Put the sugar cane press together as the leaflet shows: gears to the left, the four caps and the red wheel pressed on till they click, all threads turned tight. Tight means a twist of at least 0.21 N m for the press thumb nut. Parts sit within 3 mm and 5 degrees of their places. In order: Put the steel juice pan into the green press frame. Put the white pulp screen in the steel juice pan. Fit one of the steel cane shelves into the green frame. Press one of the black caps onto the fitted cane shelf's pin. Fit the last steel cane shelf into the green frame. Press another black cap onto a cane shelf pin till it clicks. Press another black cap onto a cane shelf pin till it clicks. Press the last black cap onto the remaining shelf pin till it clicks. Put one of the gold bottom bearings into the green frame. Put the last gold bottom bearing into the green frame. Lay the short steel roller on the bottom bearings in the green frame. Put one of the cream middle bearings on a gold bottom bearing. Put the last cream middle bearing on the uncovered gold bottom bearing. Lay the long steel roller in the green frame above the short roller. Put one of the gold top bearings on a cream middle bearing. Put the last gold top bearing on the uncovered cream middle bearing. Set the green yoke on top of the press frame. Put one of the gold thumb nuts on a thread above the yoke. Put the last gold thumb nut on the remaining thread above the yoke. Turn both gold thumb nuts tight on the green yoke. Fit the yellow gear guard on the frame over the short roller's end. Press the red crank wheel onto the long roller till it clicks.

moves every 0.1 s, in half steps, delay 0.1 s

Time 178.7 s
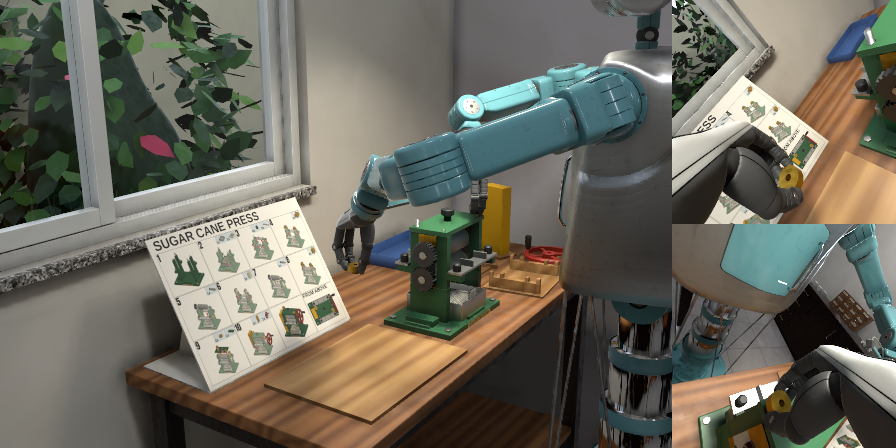C515 R575605661500600500495500400022t515528624i521566625m504566624e638543709 L507617608499600500557501418022t515471624i521432625m504435624e531555515

Rt503527490i499482494m500492497 L558434564t504470488i499522492m501509497
L560436566
Rt503528489 L562440566t504472489i498521493m500508497
L564444568t504474490i498519493m500507497
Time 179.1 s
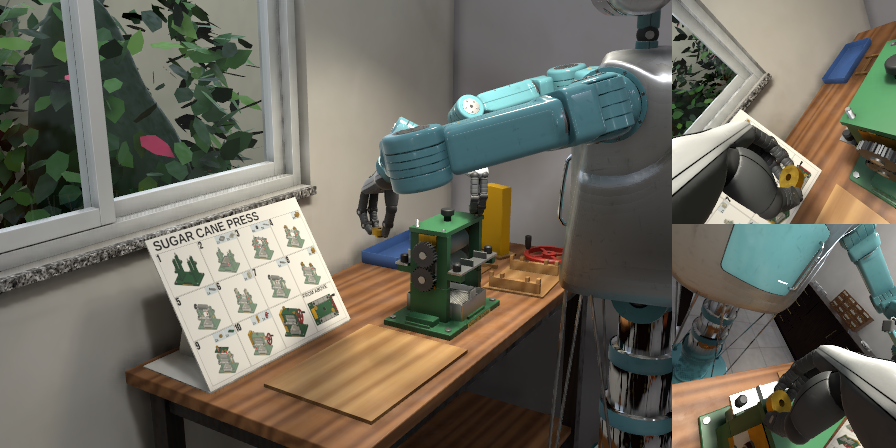C515 R575605661500600500495500400022t516529624i522566625m504566624e638543709 L522602623500600500557500418021t515470624i522433625m504436625e526552530

Rt503527490 L566454570t504476492i498517495e486488587
L568468571t504478493m501506498e490490587
L563488560t503479493i499516495m501505498e498500582
Rt502526490i498483494m501493497 L546508542t502480493
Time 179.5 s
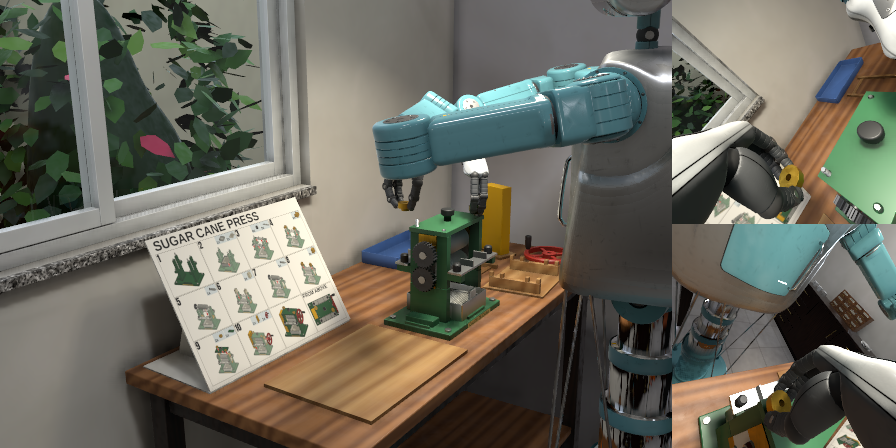C515 R575605661500600500495500400022t516529624i522565625m504566624e638543709 L534595636500600500557500418021t516470624i521432625m504436624e524551544

L528520525i499515495m500504498
L513524509t502481494
L504520502
L500512500t502478493i499517495m500506499
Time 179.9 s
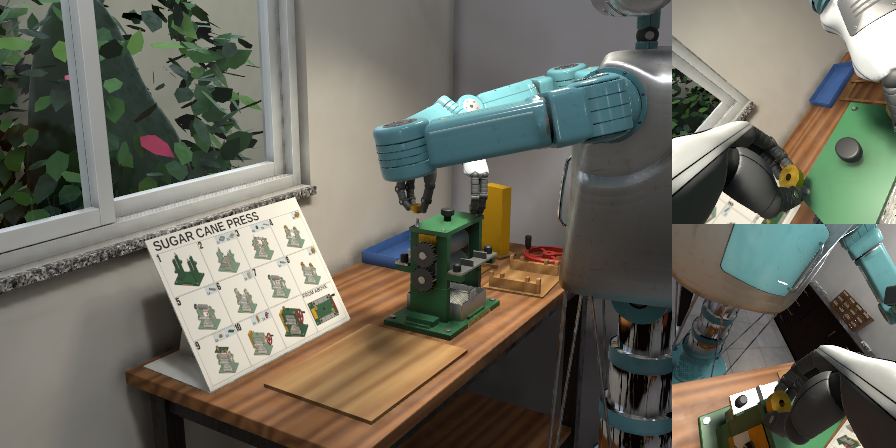C515 R575605661500600500496500400022t515528624i521566625m504566624e638543709 L540599641500600500557500418022t515471624i521432625m504436624e525554553

Lt503477492i499518495
Lt503476491m501506498
Lt503478493i499517495m501505498
L498500498t502482494i499514496m501504498
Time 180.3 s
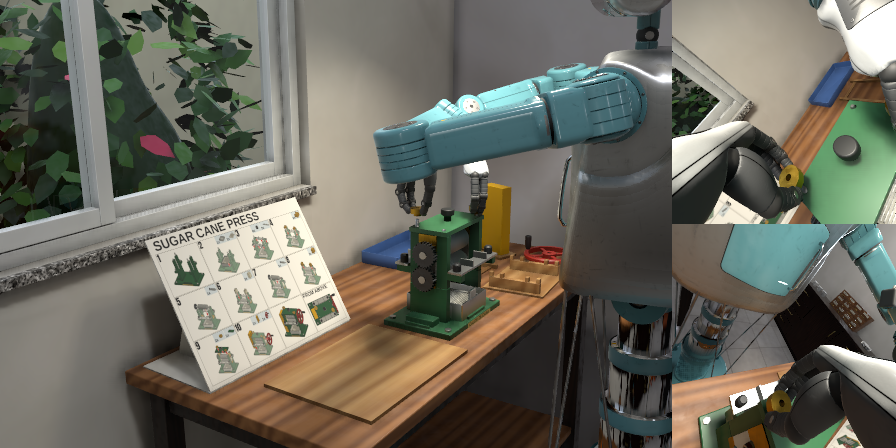C515 R575605661500600500496500400022t515528624i521566625m504566624e638543709 L540600641500600500557500418021t515470624i521432625m504436625e525554553

L499502494t502483495i499513496
L499504492t502484495i500512496m500503498
L498506496t502485495i500513496m500503499
L498510498t502483495i499514496
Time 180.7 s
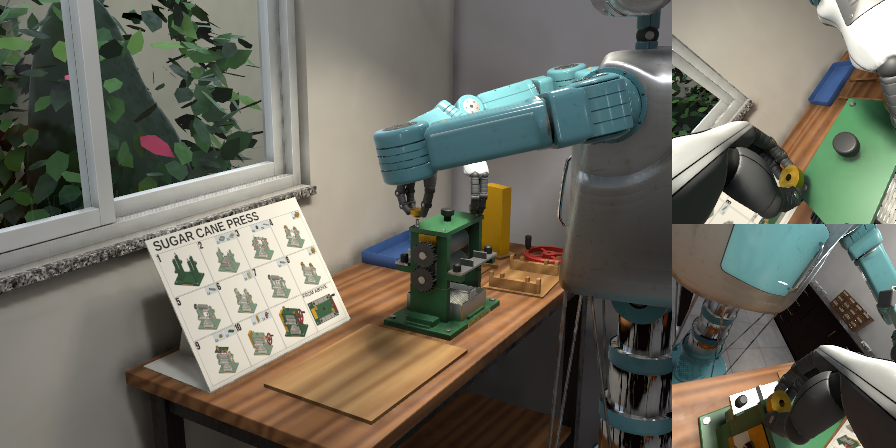C515 R575605661500600500496500400022t515528624i521566625m504566624e638543709 L540600640500600500557500418022t515471624i521432625m504435624e525555552

L498512500t502478493i499517495m500505499
L498510500t503475491i499519494m501507498
L500510500
L500510500t503477491
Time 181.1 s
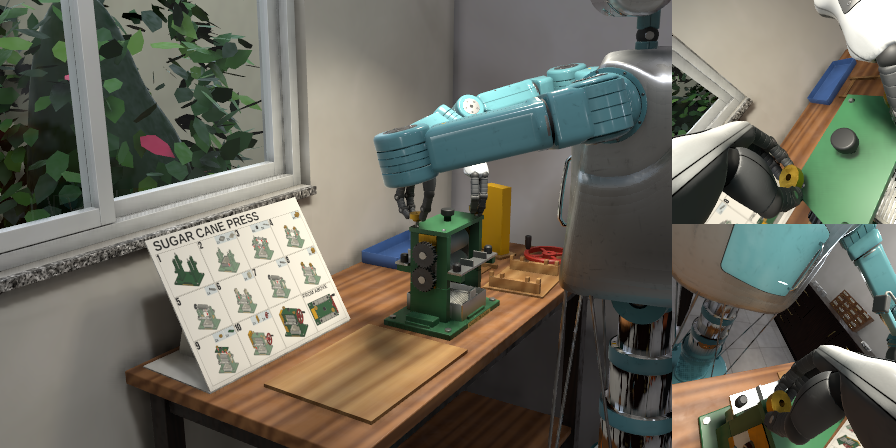C515 R575605661500600500496500400022t515528624i521566625m504566624e638543709 L539603640500600500557500418021t515470624i522432625m504435625e525556551

L500510500t503478492i498517494m500506497
L500508500t503479493i498517495m500505498
hold
Li499516496
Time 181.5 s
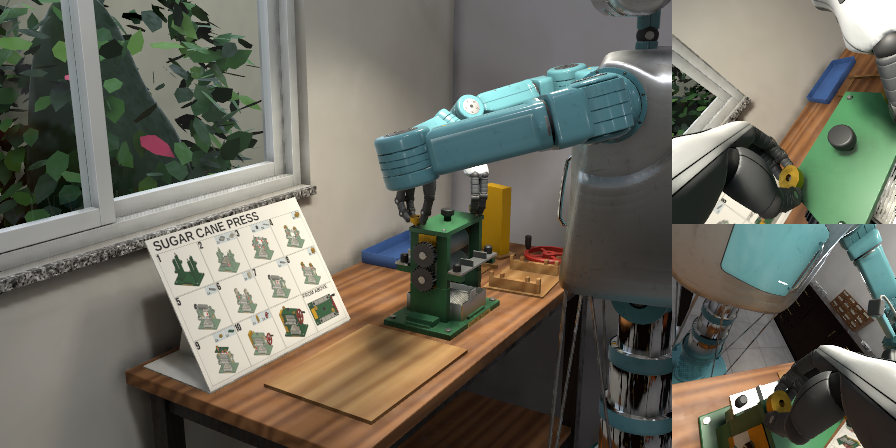C515 R575605661500600500496500400022t515528624i521566625m504566624e638543709 L539604640500600500557501417022t515471624i521433625m504436624e525557551

Lt503479493i499515495
Lt503480494m500504499
R498500500500506500500 L500504500498506500500t503482494i499513496m500503499
R498502500500520500500e513490507 L500504504500520500500
R500502500500540500500 L499504506500538500500t503481494
R500502500500560500500t503527490i499482494 L499504506500560498500t503477492i500515495m501504499
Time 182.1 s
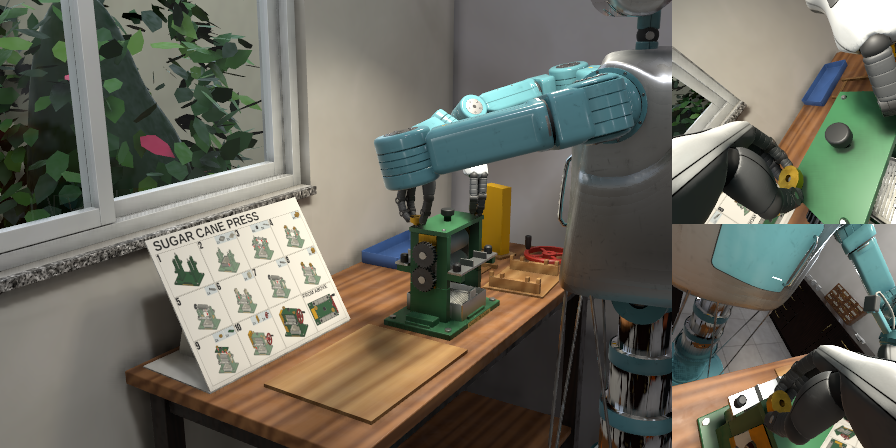C515 R575605661500600501485501401022t515528624i521566625m504566624e639542710 L539605640499600500548500412022t515472624i520433625m504436624e525557550

R500502500500572500500 L499504506500572498500t503473490i500518494m501505498e494470479
R498502502500570500500e531454511 L500504504500572500500t503472489
R498502502500566502500 L500504504500566500500t504471489
R500502502500564502500 L500504504500564500500
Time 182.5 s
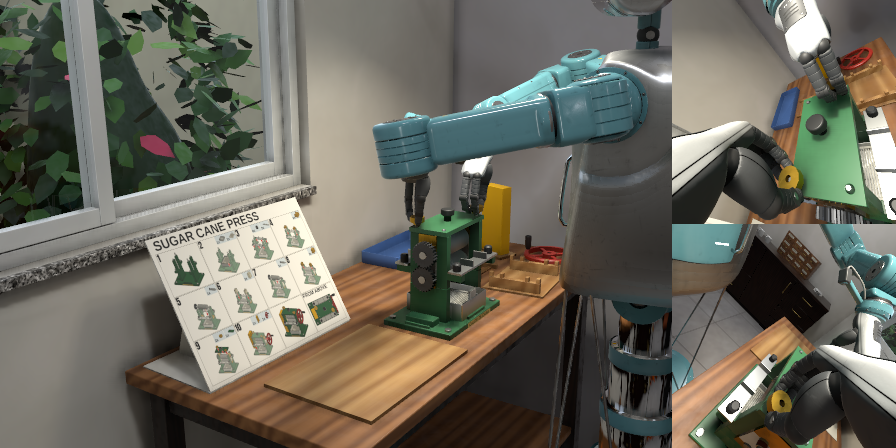C515 R575605661501600501440501420022t515529624i521566625m504566624e647536713 L539605640499600500500500400021t515472624i521434625m504436624e524551546

R500502502498562500500e512482501 L500502504500564500500
R500504502498560498500e514520505 L500502504500562498500t504473491i499517495
R500504502500562500500e515550507 L502502504500562498500t503475491i499516495m500504499
R500504502500568500500e512568505 L502504504500568500500t502477492i499515495m500503499
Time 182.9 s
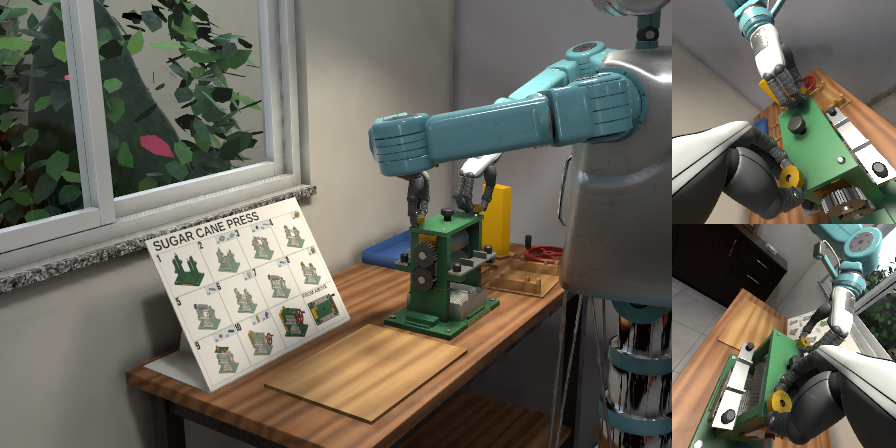C515 R575605661501600500411501455022t515529624i521566625m504566624e650532714 L539605641500600500456500410021t516471624i521433625m504436624e524551549

R500504504500586500500 L502504504500584500500
R500502504502600500500 L502504504500600500500t502479493i500514496
R500502504502608500500 L502504502500608500500m500502499
R499502506500606500500t503518494i499488496m500495498 L502504502500606500500t501486497i499509498m500502500e530490607
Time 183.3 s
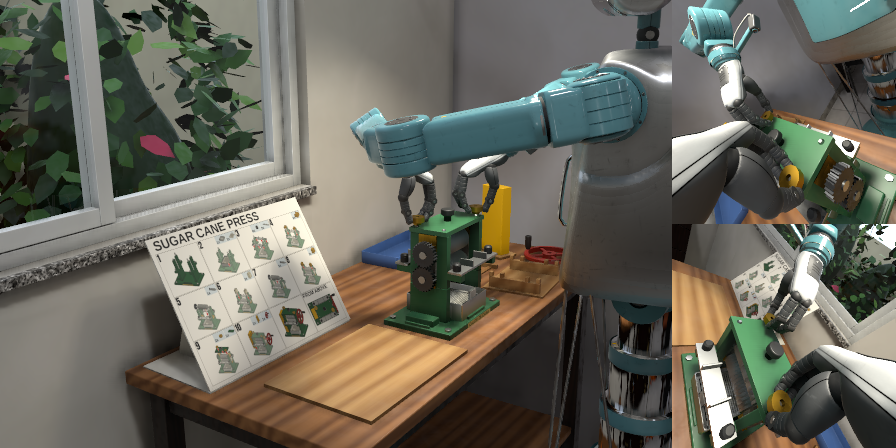C515 R575605661500600500402500518022t515529624i521566625m504567624e648544713 L539605641500600500411500455022t516471624i521433625m504436624e526554561

R501502506500596500500t500504499i500497499m500499500 L502504502498596500500t500497500i499502500m500501500
R502502504502566500500t499500500i500501500m500501500 L502502502498566500500t500501500i499500500m500499500
R502502504502502500500t498499500i500501500m500502500e494496495 L500504502500502502500t500501500i500499500
R502502502502444498500t499499500i499502500m500503500e544474528 L500502500500444502500t500502500i500498500m500498500
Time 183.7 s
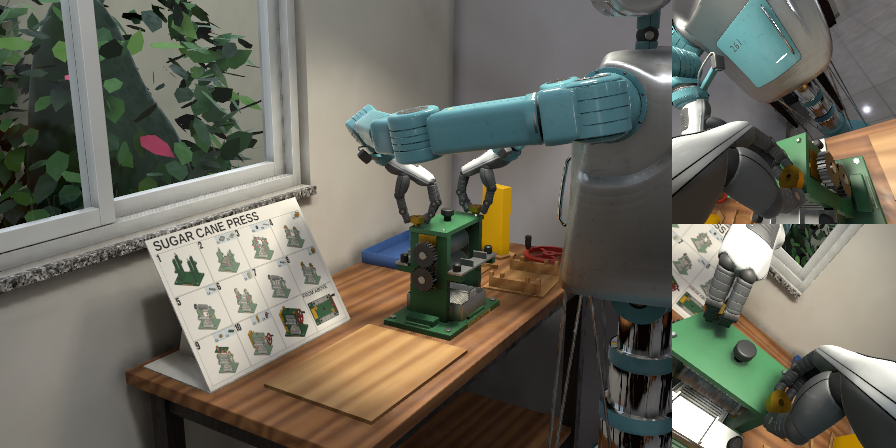C515 R575605661500600500426500567026t515527624i522568625m504567624e633551706 L539605641500600500400500509025t516473624i521431625m504435625e533552580

R502502502500408498500t499499499i500502500m500503500 L500500498500410500500t500502500i500498500m500497500
R500500500500392498500t499498499i500503500m500503500 L500500500500394500500t500505499i500496499m500495500e468504395
R502500500498390500500m500501500 L500500500500392500500t500505500i500496500m500495501
R502498498498394500500m500499500e545450516 L500496500502396498500t500503500
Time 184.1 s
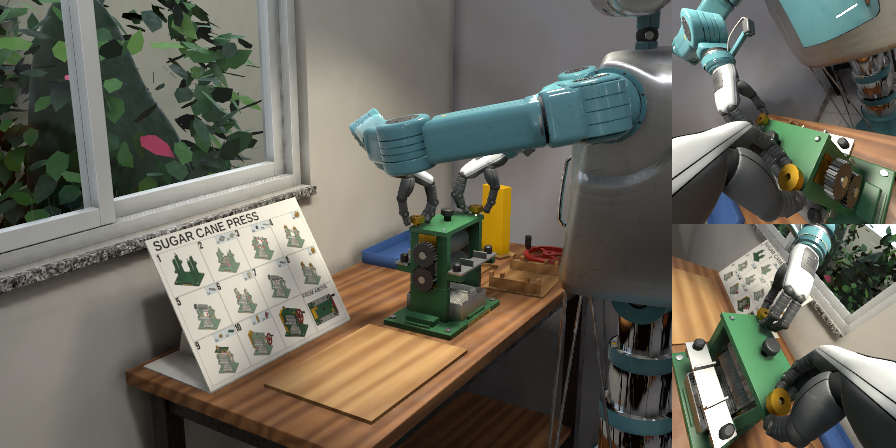C515 R575606661501600501400501507031t515525623i521571625m504571624e646545712 L539605641499600499416498445032t516477624i521428625m504431625e527553564

R500498500498408502500 L502498500502410498500i500500501
R498496502498422502500 L500498500502424498500i500502500m500499500
R498496502498430500500t500498501i500499500 L500500500502430498500t500499500
R496498502498432500500m500501500 L502500500502430500500e500504478
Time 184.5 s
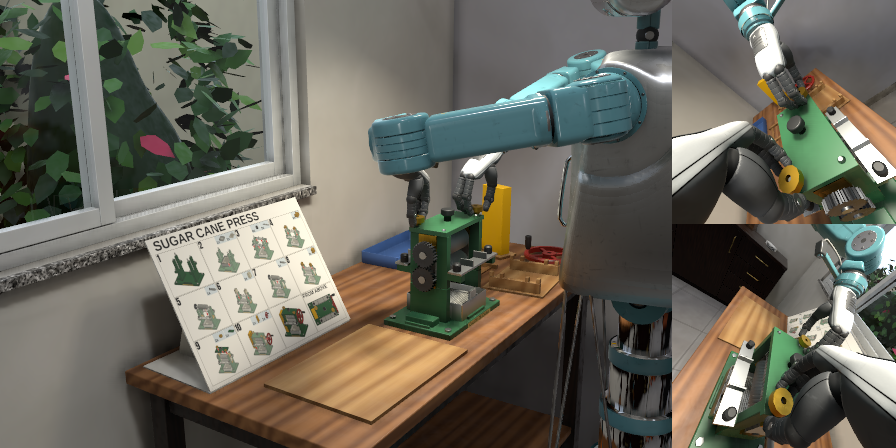C515 R575606661501600501416502445032t514523623i521572625m504570624e651537714 L539605641500600499466499406036t516479624i521427625m504429625e524551549

R496498500498430500500e484544495 L502500498500430500500e503522486
R500500500498428500500e481570492 L500500500500428500500
R502500500498416500500 L500500502500416500500
R500500500500402502500t501500500i500501500m500500501 L500500502502404500500
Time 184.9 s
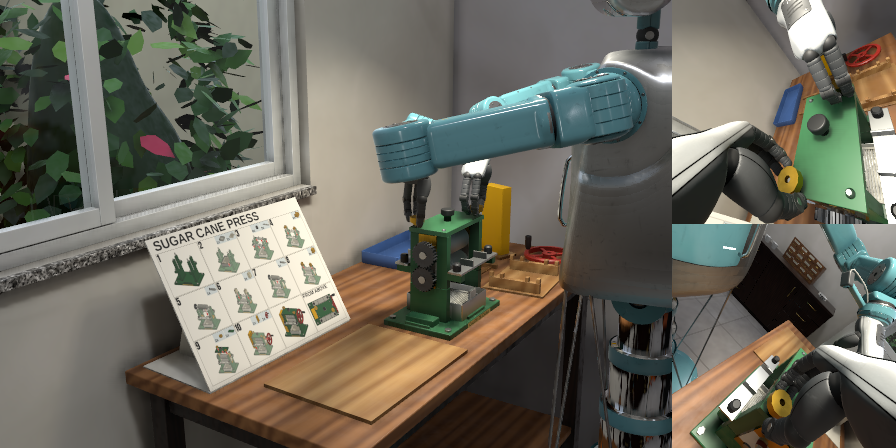C515 R575606661501600501456501410034t514522624i521571625m504571624e648544713 L539605641500600499519499402035t516478624i521428625m504428625e524553546

R498500498500394502500m500501501 L498498502502394500500
R498502500500392500500t501501500i500499500 L500498500500390500500i500501500m500501500
R498500502502398498500t500505500i500496500m500495500e416498448 L500500500500398502500t499495500i500505500m500505500
R500500500502410500500 L500500500500412502500
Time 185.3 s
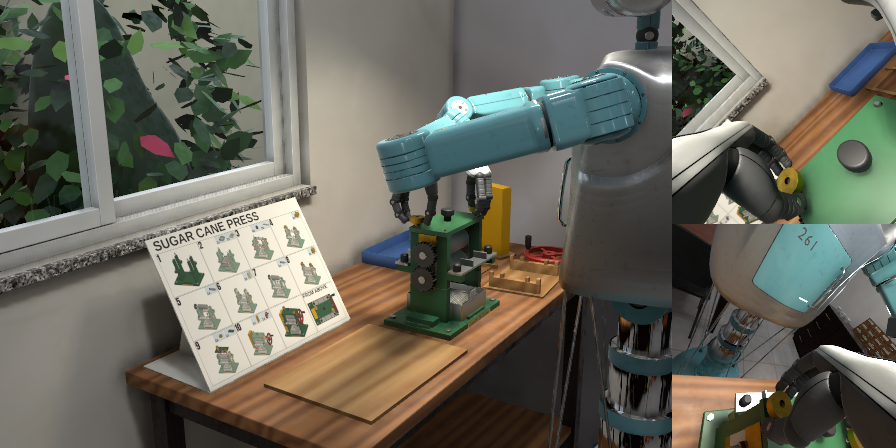C515 R575605661500600499531499405034t515522624i521571625m504571625e633549706 L539605641501600501582500443034t516478624i521429625m504429625e527559558

R500500500502442500500i500496500m500495500 L500500500498440502500t499500500i500505500m500505500
R500500500502476500500t501500500i499500500m500499500 Lt500498500i500501500m500501500
Rt501514497i499492498m500497499 L500500500498494500500t502485496i500508498m500504498
Rt503532488i499481493m500491496 Lt503471490i500516494m501508496
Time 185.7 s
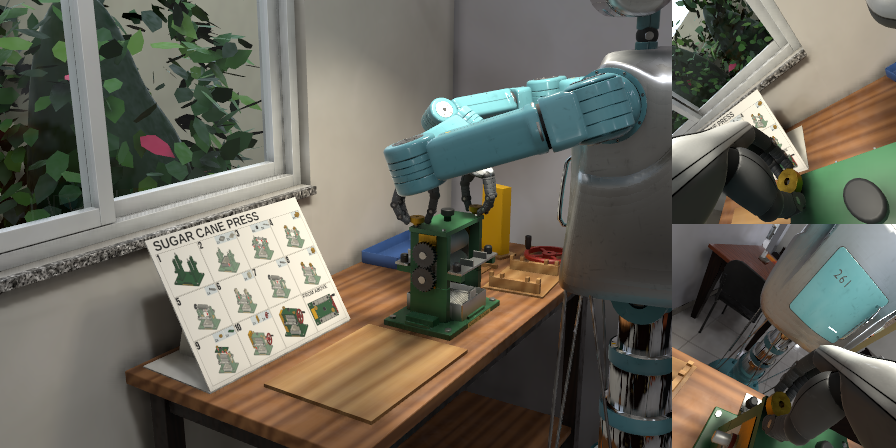C515 R575605661500600499562499422027t515525624i521567625m504567625e623549699 L539605641500600500597500475028t514476625i521433625m504434625e531563569

Rt505545477i499471487m501485493 L500500500500502500500t503476492i500514495m501507497
R500500500502524500500m501485493 L500500500500524500500t503474491i499515495m501507497e490486481
R500500498502556500500t505543478i498472488m501483493 L498500500500556500500t503470489i498517494m500509497
R500500498500584500500t505541479i496476489e562496544 L498500500500584500500t504466485i498520492m500511495
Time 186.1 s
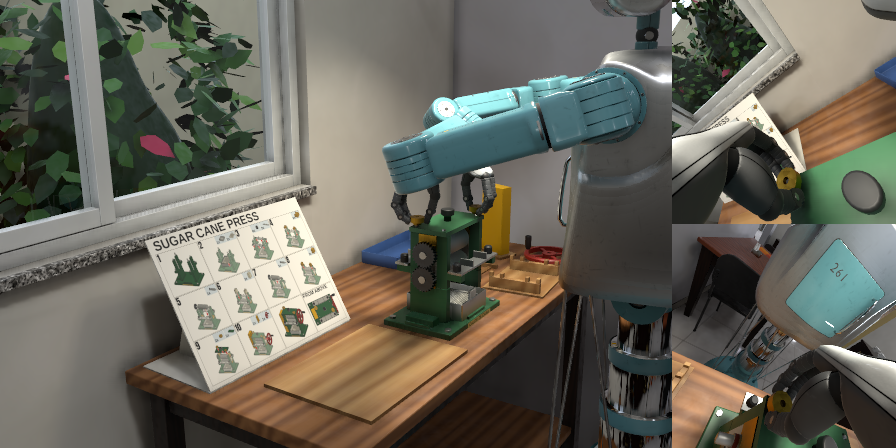C515 R575605662500600501552501415020t515529623i524563624m504566625e624549700 L539605641500600500593500463022t516473624i521436624m504435624e530562568

R498500498500602500500t505536484i496479492m501486495 L498500500500602500500t504463483i499521491m500511495
R496500500500608500500t504530488i500482494m501489496 L496500500500610500500t503463483i500522491
R496500502500608502500t501524491i502485495m501492497e581486540 L496500500500610500500t502465484m501510496
R496500504500598502500t499518495i501489497m500494498e568470530 L496500500500600500500t500469487i499519493m501509497e488460459
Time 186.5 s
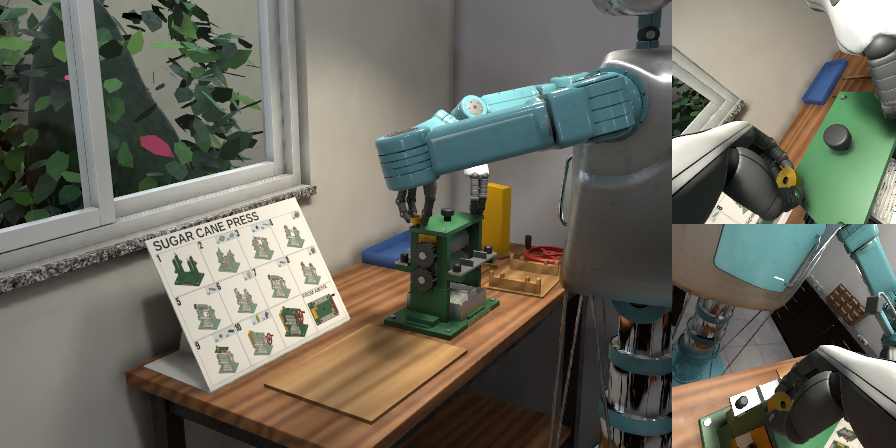C515 R575605661501600501480501402021t517529624i521564625m504565625e639548709 L540605641500600499544499410021t517472624i521436624m503436624e525557552

R498500504500586502500t499514496i499492498m500495499 L496500500502586498500t499472489i499516494m501508497
R497500506500580502500t499512497i499493498m500494498e537464513 L494500501502578498500t499476491i499514495m501507497
R498502504500576500500i499493498 L494500501500576500500t498478493i500513496m501506498
R500502504500574500500e520514504 L494500503500576500500t498480493i499512496
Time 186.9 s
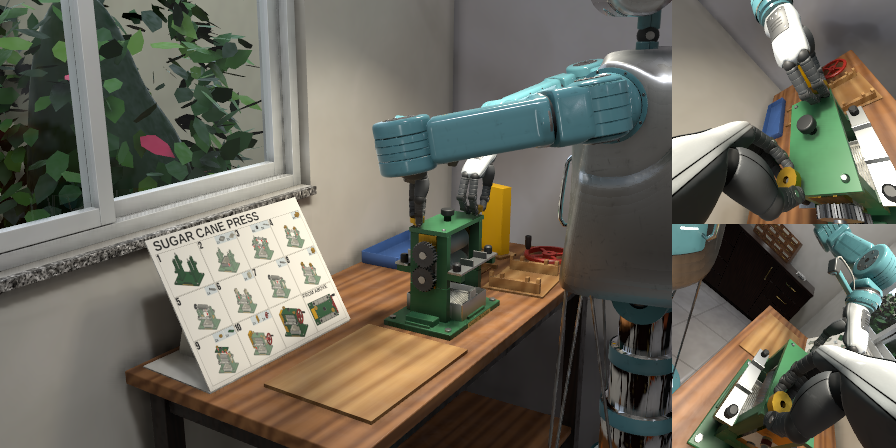C515 R575605661501600500426501433022t516528624i522565625m504566625e651542714 L540605640500600499482499402021t517472624i521435624m504435624e524551546

R500502504502574500500t500518494i499489496m501492497e518554502 L494500503502576498500
R499502506502584500500t502522493i499487496m501490497e505568494 L496500504502584500500
R499502508502596500500t502523492i499485495m501489496 L495500506502596500500t498478492i499514495
R499500508502606500500t503526490i499483494m500487495 L495500506500604500500t498474490i499517494m500509497
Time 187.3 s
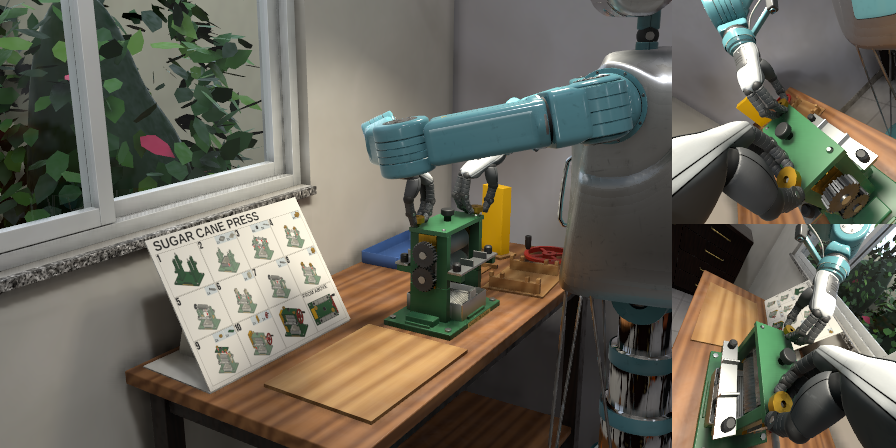C515 R575605660501600500401501486022t515529624i522565625m504567625e653549714 L540605640500600500429500429022t517472623i521435625m504435624e524553553

R499500508502610500500t502524491i499484494m500488495 L495500506500608500500t498473490i499518494
R501500508502604500500t500511497i499492498m500494498 L497498506500604500500t499487496i499509497m500505498e534486608
R501500506504594500500t499500500i499500500m501500500 L499498508502592500500t500501500i499500500m501500500
R503500506504544500500t499499500i500501500m500502500 L499498506502542500500t500502500i500499500m501499500
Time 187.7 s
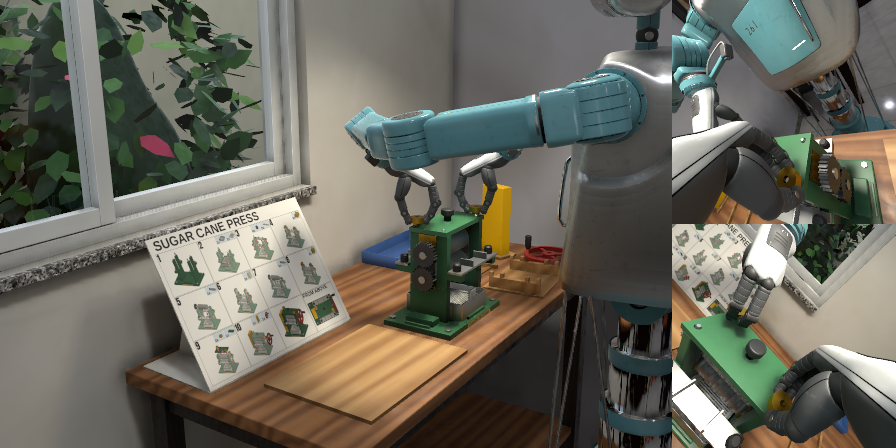C515 R575605660500600499419500558022t517529624i522565625m504567625e640558708 L539605640500600500400500498022t517471623i522434625m504434625e530553574

R503500506502476498500t499499500i500502500m500502500 L499498506500476502500t499502500i500499500m500498500
R503500506502426498500t499499500i500502500m500502500e561468538 L502500504500426502500t499502500i500499500m500498500e470506429
R502502504502402498500t499498500i500502500m500504500 L500500502500400500500t499503500i500498500m500497500
R502500502502392498500t499497499i500503499 L498500500500392500500
